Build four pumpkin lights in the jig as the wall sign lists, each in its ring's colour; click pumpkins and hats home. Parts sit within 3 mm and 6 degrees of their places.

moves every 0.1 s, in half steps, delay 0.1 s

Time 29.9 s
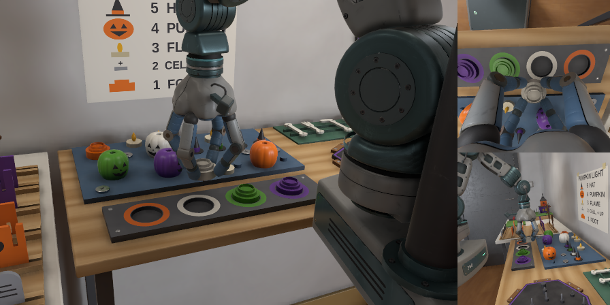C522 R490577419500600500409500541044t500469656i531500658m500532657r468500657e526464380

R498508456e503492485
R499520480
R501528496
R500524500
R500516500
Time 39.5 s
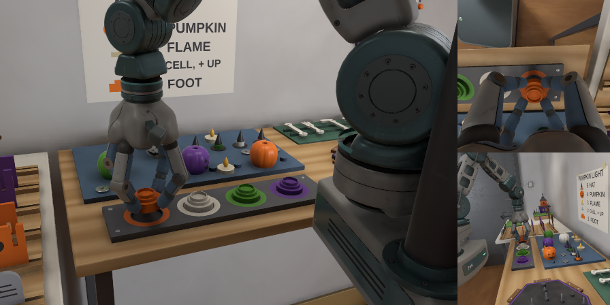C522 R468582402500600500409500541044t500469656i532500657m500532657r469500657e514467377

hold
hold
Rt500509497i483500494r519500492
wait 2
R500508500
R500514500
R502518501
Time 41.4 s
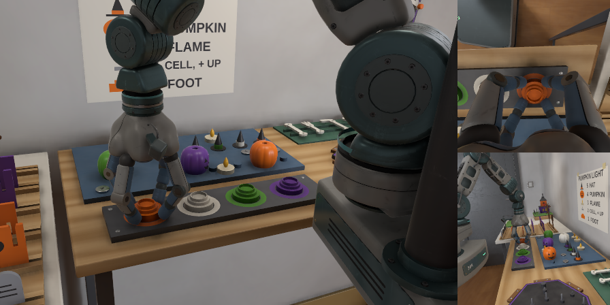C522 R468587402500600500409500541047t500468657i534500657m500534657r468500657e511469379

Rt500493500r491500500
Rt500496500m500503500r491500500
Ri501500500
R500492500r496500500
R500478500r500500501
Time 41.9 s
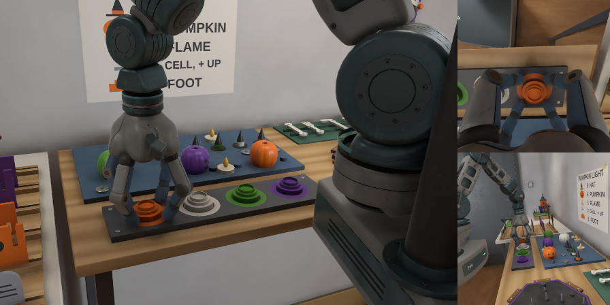C522 R468587402500600500409500541059t500461657i540500657m500539657r458500657e511469379

R502454501r502500500
R502428501r503500500
R510424514500498500500
R527438535500494500500r502500500
R545462559500492500500
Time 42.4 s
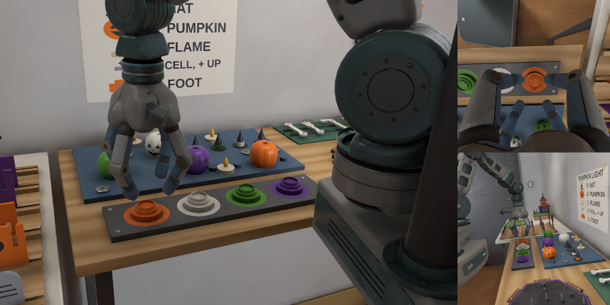C522 R469574403500600500408500540059t500461657i539500657m500539657r459500657e519464375

R559484577500488500500
R569496588498486499500
R571500592499486497500
R572500591501486498500e517498535
R571500588500486500500
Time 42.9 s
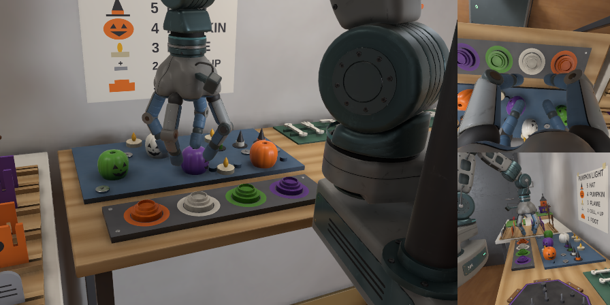C522 R485569422500600500405500530059t500461657i539500657m500539657r461500658e527461383

R570500590500486500500
R571500592501486498500
R570500590501486498500
R570500590500486500500
R569500591500486500500
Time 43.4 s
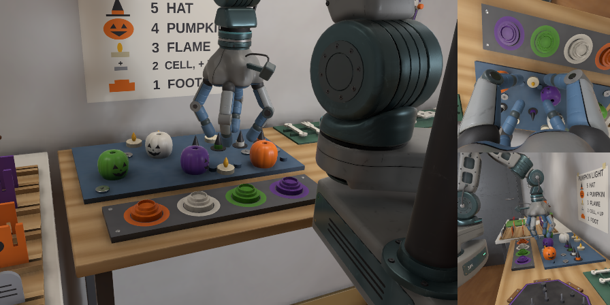C522 R504569445500600500402500517059t500461657i539500657m500539657r461500658e532460395

R570500590501486498500
R568508586503486499500
R566522585502486501500
R557540573500488500500
R540554552500492500500e504526563
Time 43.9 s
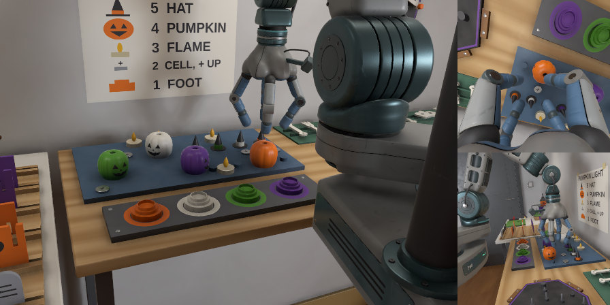C522 R523571468500600500400500504059t500461657i539500657m500539657r461500658e538462412

R522550529
R509532511503498499500
R502514504
R498504499
hold
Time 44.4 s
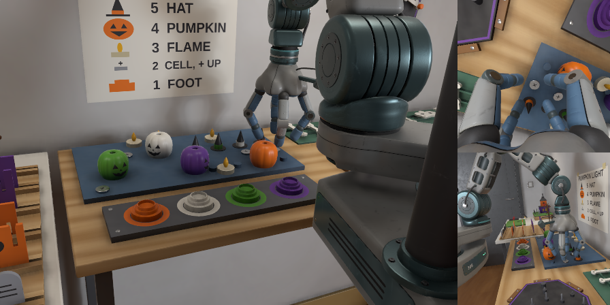C522 R529581476500600500400500500059t500461657i539500657m500539657r461500658e539467423

hold
hold
R500502500t500511500i489500500m500489500r512500500
R500504500
R500504500t500511500i489500500m500489500r512500500
R500504500t500505500i495500500m500495500r504500499
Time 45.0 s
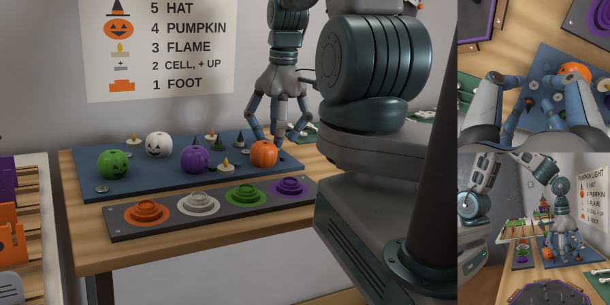C522 R529581476500600500400500500051t500466657i535500657m500535657r465500658e538467423

R500504500t500503499i494500498m500495498r506500498
R500506500t500503500i496500500m500496500r505500500
R500506500t500504500i496500500r504500500
R500508500t500503501
R500508500t500500501i499500500
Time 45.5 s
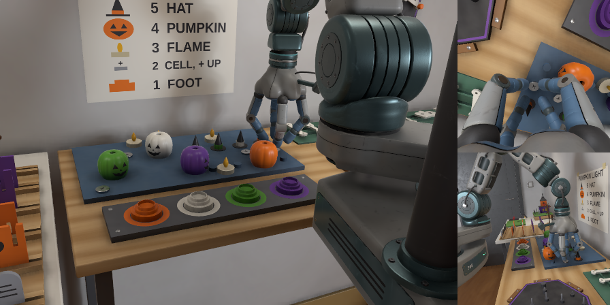C522 R529582476500600500400500500032t500475657i525500657m500526656r476500657e538468424

R501510498t500504498i492500497m500492497r509500497
R501510498t500501500i499500500m500498500r501500500
R500512500t500504498i495500498m500495498r505500498
R500512500t500507497i491500496m500491496r508500496
R500510500t500499500i503500501m500502501r497500501
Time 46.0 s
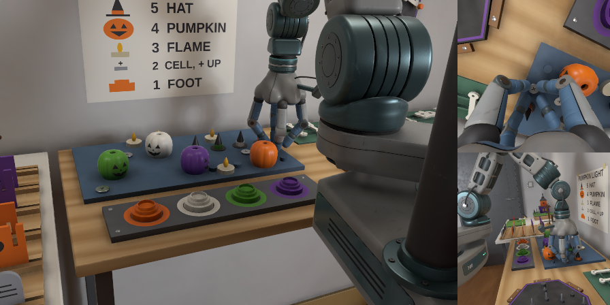C522 R529585475500600500400500500023t500478657i521500656m500521656r481500656e538469425

R500508500t500501500i498500499m500497499r502500499
R500506500t500495503i506500504m500506504r493500504
Rm500504502
Ri504500502
Rr498500501
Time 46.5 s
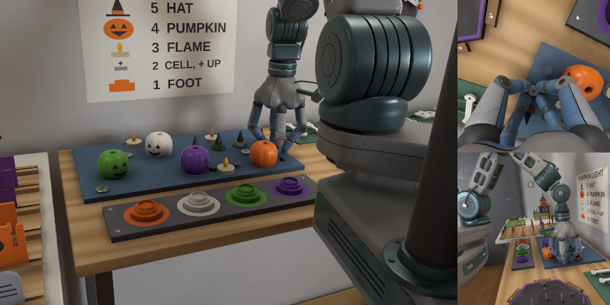C522 R529587475500600500400500500023t500479657i521500657m500520657r480500657e538470426

hold
Rr499500500
Rt500505500i496500500m500495500r505500500
hold
Rt500505500i496500500
Rt500505500i495500500m500495500r505500500
Rt500501500i495500500m500501500
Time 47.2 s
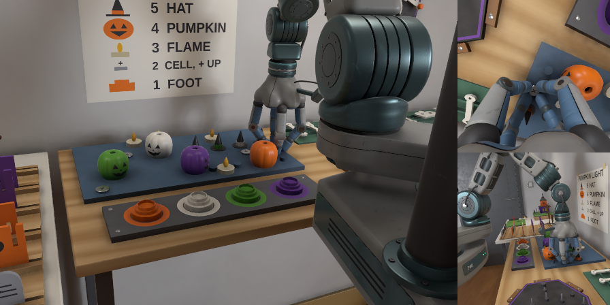C522 R529587475500600500400500500018t500482658i520500657m500519657r482500658e538469426

Rt500501499i499500499m500499499r502500499
Rt500505497i494500497m500492496r508500496
Ri494500496
hold
Rt500503499i495500498m500495498r505500498
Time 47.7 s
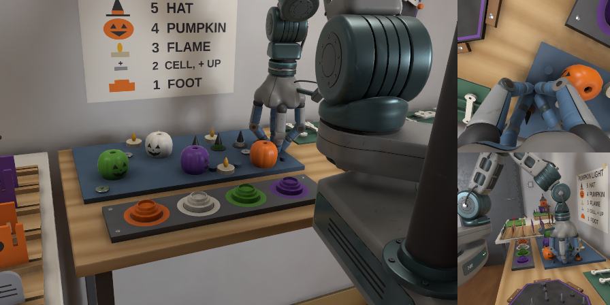C522 R529587475500600500400500500010t500486656i515500656m500515656r487500656e538469426

R502494501t500503499i495500498m500495498r506500497
R502480501t500504498i494500497m500493497r507500496
R500458500t500505498i492500496m500492496r508500495
R499434497t500505497i491500495m500491495r509500494
R501432484t500506497i490500495m500490495r511500494
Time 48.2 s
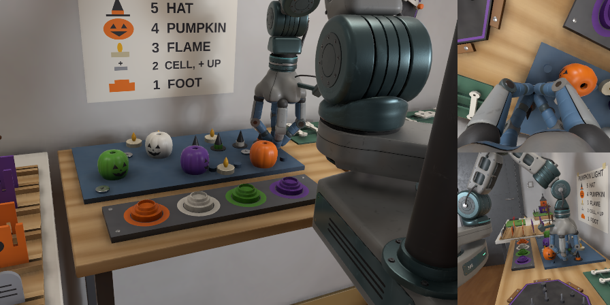C522 R529583475500600500400500500005t500488656i513500655m500512655r488500656e538468424

R503452459t500507496i489500494m500489494r512500493
R504476428t500508496i488500493m500488493r513500493
R506490403i487500492m500487492r514500492
R507498392t500509495i486500491m500485491r515500491
R507500387t500510495i485500491m500484491r516500491
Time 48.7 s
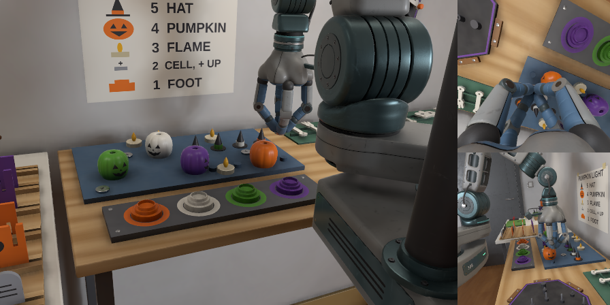C522 R529572462500600501400500500005t500488656i513500655m500512655r488500655e540461407

R508500390t500511494i483500490m500483490r517500489e503488401
R508500393e501494400
R507500406e502498413
R505500431
R503508459
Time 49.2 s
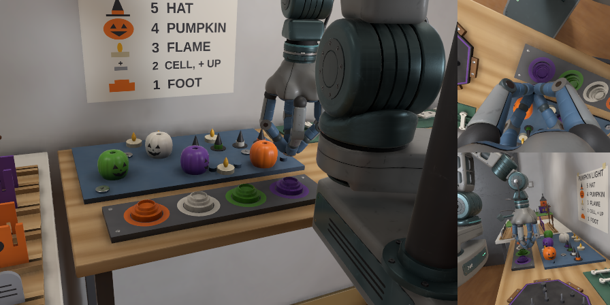C522 R530572434499600501400499500005t500488656i513500655m500512655r489500655e541458381

R500522481
R501528496
R500524500498500499500e493506514
R500514500
R501506498
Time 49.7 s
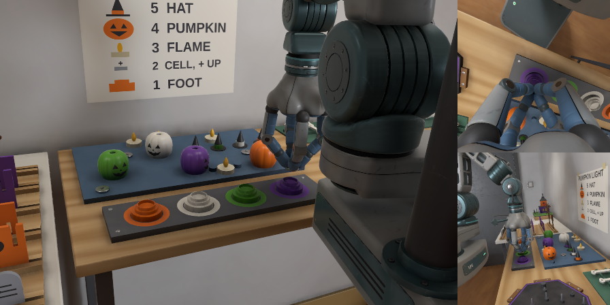C522 R531577429500600500400500500005t500488656i513500655m500512655r489500655e540458380

hold
hold
hold
hold
hold
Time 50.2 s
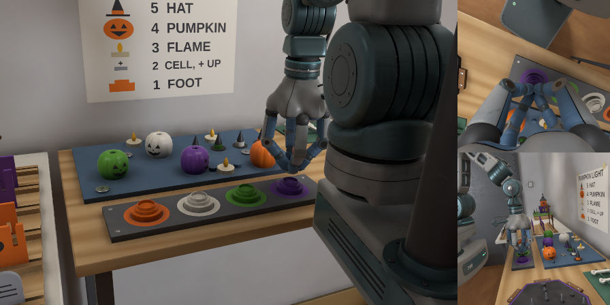C522 R531577428500600500400500500005t500488656i513500655m500512655r489500655e540459381

R500508500
R500514500
R499518502
R500518500
R500516500
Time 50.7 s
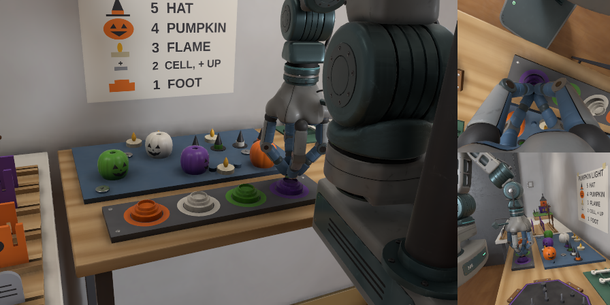C522 R531580428500600500400500500005t500488656i513500655m500512655r489500655e539459383

R500512500
hold
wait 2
Rt500509495i485500491m500485491r515500491
Rt500502498i494500496m500495496r505500496
Rt500493501i505500501m500506501r493500501
